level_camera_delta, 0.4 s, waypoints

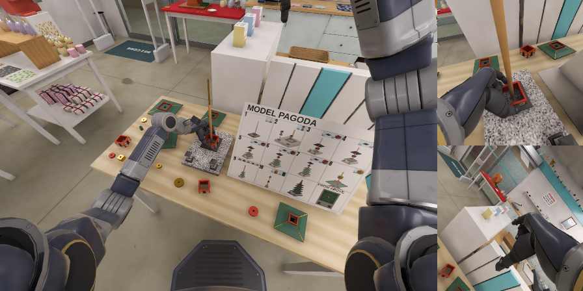R 147 81 515, 16 89 42, -10 -41 91, 72, tips 15 -12 123, 16 105 124, 6 44 75, -10 40 66, -22 39 60. L -35 549 461, 47 86 -18, -35 0 -94, 33, tips 15 -14 124, 15 -80 125, 6 -45 62, -10 -43 56, -22 -41 51. Base. Camera 594, 0 79 61, 100 0 0

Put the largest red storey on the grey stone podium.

R500500500500500500499t500500500i500500500m500500500r500500500l500500500 L500500500500500500508t500508500i500493500m500500501r500500501l500500501 B500500500
